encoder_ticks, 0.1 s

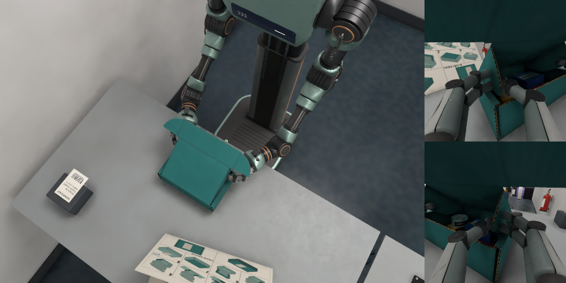R joints -11 -3 66 141 -46 -70, 487 -109 102, 89 44 8, 43 -89 14, 9, tips 0 -10 145, 12 17 148, -12 13 146. L joints -11 -3 66 140 -45 -67, 489 110 100, 89 -45 6, -44 -89 -13, 9, tips 0 13 145, 12 -14 146, -12 -11 146. Torso joints 880. Base. Camera 838 317 1390, -30 -24 -92, -55 83 -3
1920,2012,2800,3652,1524,1257,9,0,-10,145,12,17,148,-12,13,146,1922,2018,2802,3636,1533,1281,9,0,13,145,12,-14,146,-12,-11,146,880,0,0,2048

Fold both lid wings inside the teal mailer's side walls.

1921,2011,2798,3652,1524,1252,30,0,-25,145,12,29,147,-12,28,146,1925,2018,2798,3639,1531,1280,29,0,26,145,12,-27,147,-12,-26,146,880,0,0,2048
